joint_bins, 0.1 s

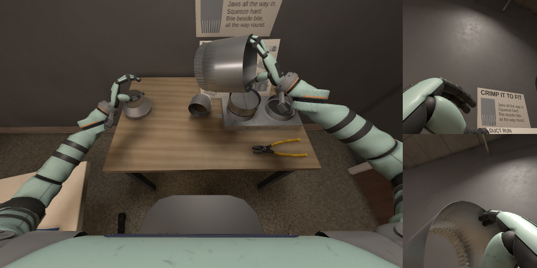R joints 31 59 -30 116 15 5 70, 497 -118 403, 40 83 -38, 50 15 85, 81, tips 0 -23 93, 17 110 90, 4 110 92. L joints 14 44 -16 95 -11 28 87, 531 226 299, 46 -87 -20, -65 -17 -74, 35, tips 13 -16 104, 18 -63 106, 4 -63 105. Torso joints 287. Base. Head 0 54. Camera 106 0 680, 51 0 -86, 0 -100 0

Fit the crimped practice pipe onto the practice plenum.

128 138 130 128 135 121 134 255 128 128 128 128 128 128 128 128 128 127 131 127 130 135 108 137 114 128 128 128 128 128 128 128 128 128 128 128 128 128 128 128
